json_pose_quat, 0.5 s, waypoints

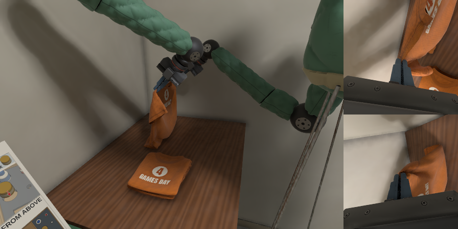R 821 -154 284, 68 37 -63, -55 -30 -78, 3. L 692 80 286, 60 33 -73, -64 -35 -69, 2. Base. Camera 26 563 501, 71 -59 -38, -65 -76 -4
{"right": {"position": [0.821, -0.154, 0.284], "rotation": [0.370, -0.777, 0.459, -0.220], "gripper": 0.003}, "left": {"position": [0.692, 0.080, 0.286], "rotation": [0.319, -0.799, 0.473, -0.188], "gripper": 0.002}, "base": [0.000, 0.000, 0.000]}

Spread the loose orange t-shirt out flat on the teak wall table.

{"right": {"position": [0.768, -0.184, 0.230], "rotation": [0.369, -0.778, 0.459, -0.219], "gripper": 0.002}, "left": {"position": [0.638, 0.049, 0.232], "rotation": [0.332, -0.795, 0.469, -0.196]}, "base": [0.000, 0.000, 0.001]}
